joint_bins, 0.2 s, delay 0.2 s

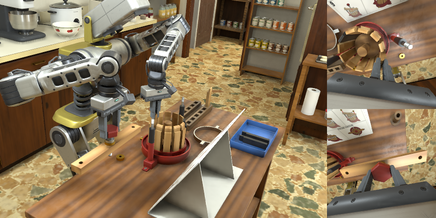R joints 116 74 -93 101 -79 110 -150, 386 -393 278, 0 0 -100, -3 -100 0, 48. L joints 121 -2 -111 91 -57 71 50, 366 -75 194, 0 0 -100, -52 -85 0, 8. Torso joints 389. Base. Camera 891 -1066 764, -40 81 -44, 88 47 7

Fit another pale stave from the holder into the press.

128 128 128 128 128 128 128 88 126 127 124 129 126 123 129 0 128 128 128 128
